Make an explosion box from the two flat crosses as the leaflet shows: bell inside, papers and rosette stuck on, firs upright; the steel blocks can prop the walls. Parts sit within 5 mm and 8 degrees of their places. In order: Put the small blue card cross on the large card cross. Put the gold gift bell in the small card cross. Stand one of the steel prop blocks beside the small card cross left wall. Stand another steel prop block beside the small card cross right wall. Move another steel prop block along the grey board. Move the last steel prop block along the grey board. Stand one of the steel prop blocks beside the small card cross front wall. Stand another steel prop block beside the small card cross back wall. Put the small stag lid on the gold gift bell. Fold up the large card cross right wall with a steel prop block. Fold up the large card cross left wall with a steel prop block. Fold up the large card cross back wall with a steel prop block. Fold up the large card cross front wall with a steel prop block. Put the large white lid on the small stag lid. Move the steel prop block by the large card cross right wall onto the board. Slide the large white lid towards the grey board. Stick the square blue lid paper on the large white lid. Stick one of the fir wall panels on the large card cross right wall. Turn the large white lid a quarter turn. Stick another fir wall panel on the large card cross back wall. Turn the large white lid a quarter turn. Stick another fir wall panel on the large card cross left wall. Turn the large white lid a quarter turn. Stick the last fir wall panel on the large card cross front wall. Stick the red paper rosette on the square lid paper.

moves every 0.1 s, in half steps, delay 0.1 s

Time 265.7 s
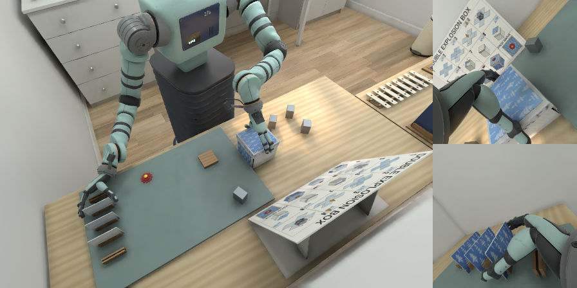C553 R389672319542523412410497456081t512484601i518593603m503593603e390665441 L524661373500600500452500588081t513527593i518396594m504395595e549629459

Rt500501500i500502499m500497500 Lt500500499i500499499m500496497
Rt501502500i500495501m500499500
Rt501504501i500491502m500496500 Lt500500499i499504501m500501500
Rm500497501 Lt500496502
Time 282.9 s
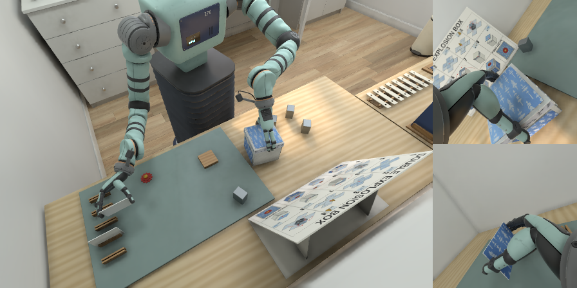C553 R413661316541523412410496457081t514490603i517588604m503587605e401668434 L530661376500600500480500598081t513523596i517398596m503399598e562623464

R580498543502466500500 L508498508500542502500
R582502544502454500500 L505498505500542502500
R588504547501450502500 L503498505500542500500
R593506548501448502500e424470491 L503498505500544500500
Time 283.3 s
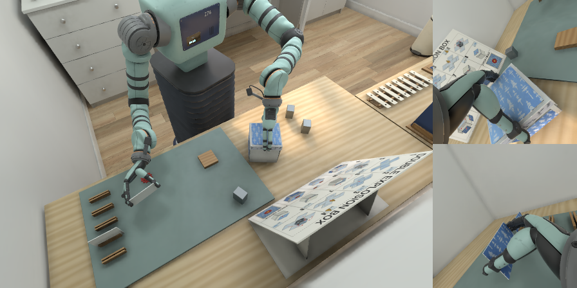C553 R432661326562524425423496436081t513490603i517589604m503587605e399668440 L532661377500600500512500599081t513523596i517398596m503399599e566622467

R595506549503446503500e422462474 L503498503500544500500
R595506549503444503500e433460462 L500498502500542500500
R595506549501444502500e442458448 L496498499500542500500
R595506549501446502500e452456433 L494498499500544500500
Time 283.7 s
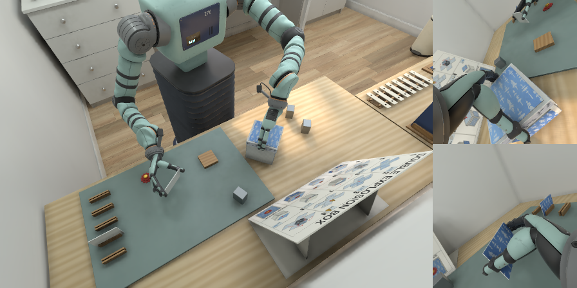C553 R455662337585527455454496411081t513490603i517589604m503587605e385662437 L532661377500600500544500590081t513523596i517398596m503399599e567621467

R595506549503446503500 L494498499500544500500
R598504547501446502500t499504501i501497501 L492498498500542502500
R598504547501446502500 L490498498500542500500
R598504547501446504500 L488496497500544500500i500504502
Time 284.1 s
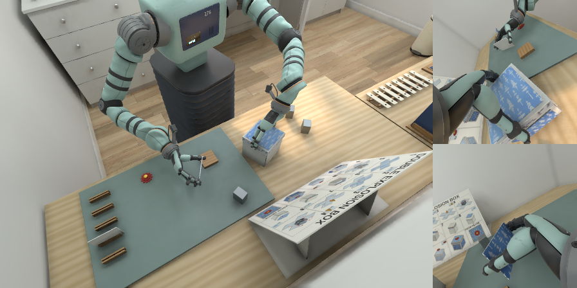C553 R477664348595529491491496400081t513490603i518589604m503587605e379653422 L530661376499600500570500571081t513523596i517398596m503399599e563621463

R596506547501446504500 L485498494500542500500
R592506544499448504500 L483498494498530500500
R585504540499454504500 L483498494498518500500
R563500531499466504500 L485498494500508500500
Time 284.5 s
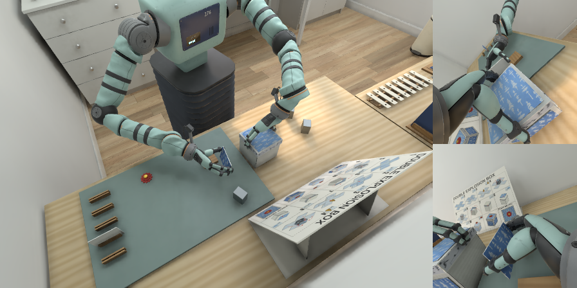C553 R498667359591531527530496405081t512490603i518589604m503587605e384643400 L527661375499600500587501550081t513523596i517399596m503400599e556618457

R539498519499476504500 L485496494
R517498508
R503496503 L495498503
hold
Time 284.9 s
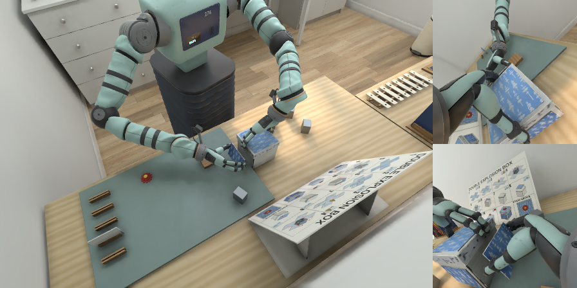C553 R506667363586532540543497410081t512491604i518588605m503586605e391636389 L525661373499600500588500548081t512523596i517399597m503400599e552617454

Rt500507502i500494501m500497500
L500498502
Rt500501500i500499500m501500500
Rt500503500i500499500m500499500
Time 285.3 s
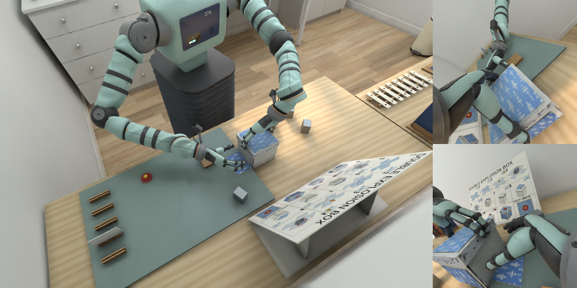C553 R506667363586533540543497410072t512498605i518582606m503584605e391635389 L524661373499600500588500548081t512523596i517399597m503400599e552617455

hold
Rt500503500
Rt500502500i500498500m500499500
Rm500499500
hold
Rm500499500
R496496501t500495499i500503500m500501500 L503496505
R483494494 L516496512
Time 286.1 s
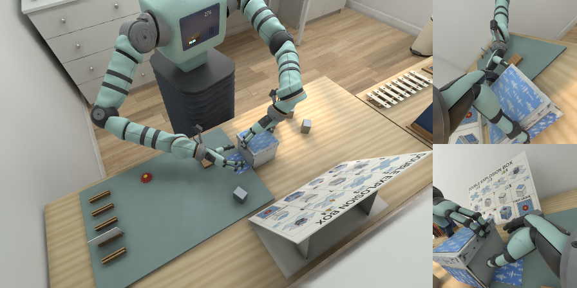C553 R506667363586533540543497410068t512501605i518580606m503582605e391635389 L524661373500600500588500548081t512523596i517399597m503400599e552617455

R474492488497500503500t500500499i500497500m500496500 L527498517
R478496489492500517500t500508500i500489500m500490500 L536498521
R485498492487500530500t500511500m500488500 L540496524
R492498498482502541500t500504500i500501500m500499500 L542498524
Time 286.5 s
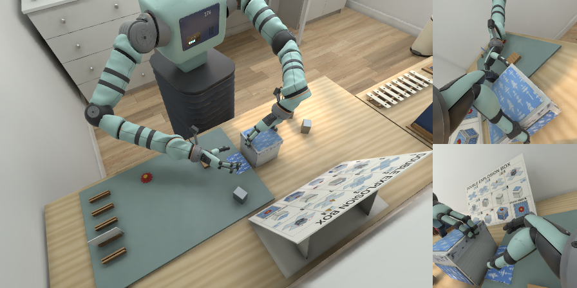C553 R501667360584538539543497410066t512500605i518577606m503579605e388630387 L529661376500600500588500548081t512523596i517399597m503400599e556618457

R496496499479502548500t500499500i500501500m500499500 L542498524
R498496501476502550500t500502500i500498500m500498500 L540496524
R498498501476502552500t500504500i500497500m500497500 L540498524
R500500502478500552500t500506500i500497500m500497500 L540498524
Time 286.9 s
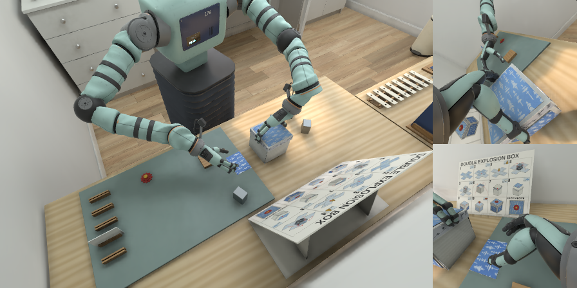C553 R499668359566569529542498409057t512504605i518574606m503574605e391616379 L539661380499600500588500548081t512523596i517399597m503400599e562619462

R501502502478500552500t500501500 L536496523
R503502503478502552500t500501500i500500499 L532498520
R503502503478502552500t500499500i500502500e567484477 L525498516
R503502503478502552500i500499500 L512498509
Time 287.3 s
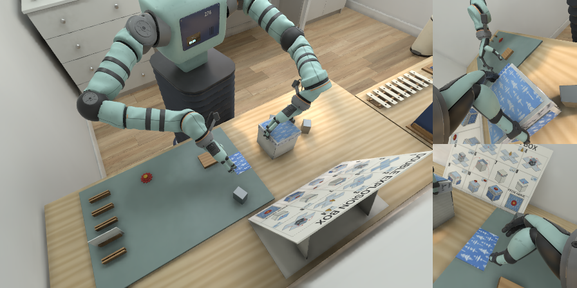C553 R498670358535593515541499409050t512509605i518571606m504571605e401609373 L547661384499600500588500548081t512523596i517399597m503400599e566620466

R505506503481500547500 L503498505
R503512503486500532500
R500518502492500517500
R500520502496500507500
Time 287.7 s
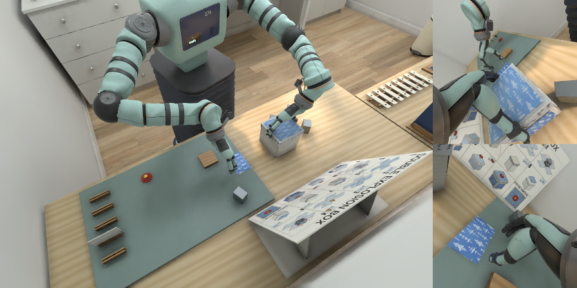C553 R498673358503600502541500409050t512508605i518571606m504571605e415608370 L548661385499600500588500548081t512523596i517399597m503400599e567620466

R499520504
hold
hold
R501498502
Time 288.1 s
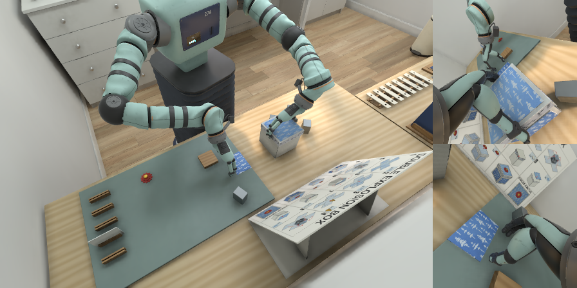C553 R497677358500600500541500409050t512508605i518571606m504571605e416610370 L548661385500600500588500548081t512523596i517399597m503400599e567620466

hold
hold
R501502504
R501508504
R505508505
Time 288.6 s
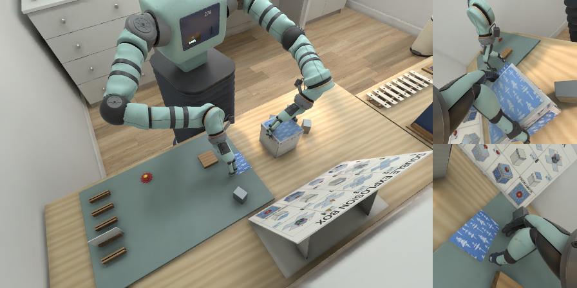C553 R498678358500600500541500409050t512508605i518571606m504571605e417611370 L548661385500600500588500548081t512523596i517399597m503400599e567620466

R507504506
R511500507
R512500509
R514498509
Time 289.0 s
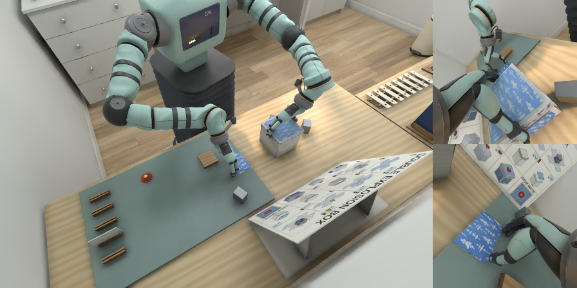C553 R499679359500600500541500409050t512508605i518571606m503571605e418612370 L548661385500600500588500548081t512523596i517399597m503400599e567620466

R514498511
R514498511
R514498511i500500499
R514498509
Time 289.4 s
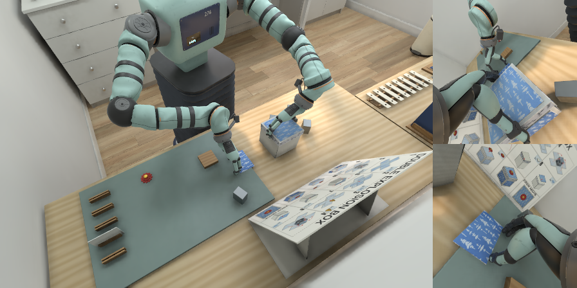C553 R502679360500600500541500409050t512508605i518571606m503571605e421614370 L548661385500600500588500548081t512523596i517399597m503400599e567620466

R510498509t500497500i500504500m501503500
R507490506t500491500i500509500m501510500
R503482503t500486500i500514501m501517500
R505478505t500483498i500512500m500518499e509486496
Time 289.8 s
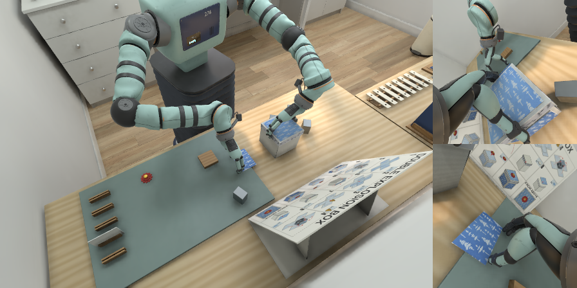C553 R504678361500600500541500409061t512503605i518576605m504577605e423614370 L548661385499600500588500548081t512523596i517399597m503400599e567620466

R510478509t500483495i500516495m499516496
R516482512500500502500
R520486513497498503500
R521492515494496507500
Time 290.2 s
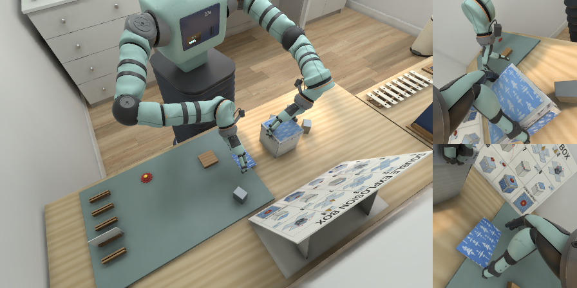C553 R507675363499600500541500409081t512485601i518591603m503595602e426612370 L548661385500600500588500548081t512523596i517399597m503400599e567620466

R523496516493494511500
R524496514493494511500i500503498
R523498516494494509500i500503498
R523498516494492509500i500503498
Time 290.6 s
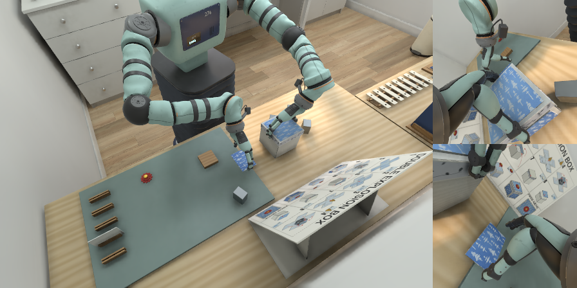C553 R512674365492600495545499411081t512484600i518592603m503596602e433612370 L548661385499600500588500548081t512523596i517399597m503400599e567620466

R521498515494492509500i500503498
R520498513494494509500i500503498
R518498512494496507500i500503498
R510498509i500504498
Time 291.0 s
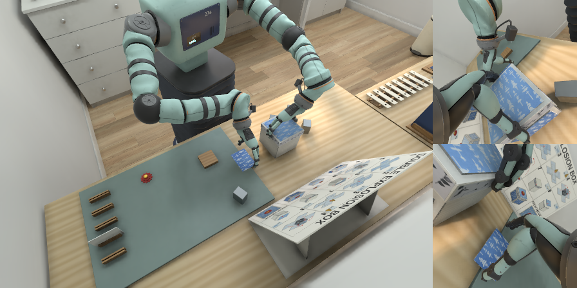C553 R517675368486598490550498413081t512484600i517592603m503596602e440613372 L548661385500600500588500548081t512523596i517399597m503400599e567620466

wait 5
R500498502
hold
R500498502
hold
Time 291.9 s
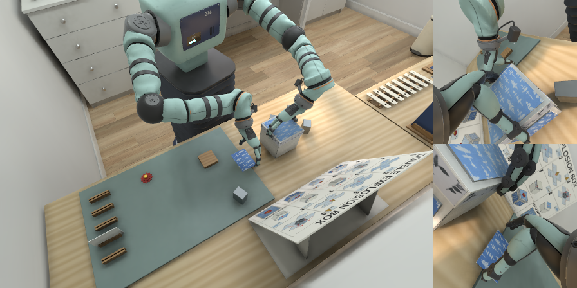C553 R518675368485598489550498413081t512484600i517592603m503596602e442614372 L548661385499600500588500548081t512523596i517399597m503400599e567620466

hold
R497510503503500497500
R495522503504500491500
R496522501504500491500
R496518501503500495500
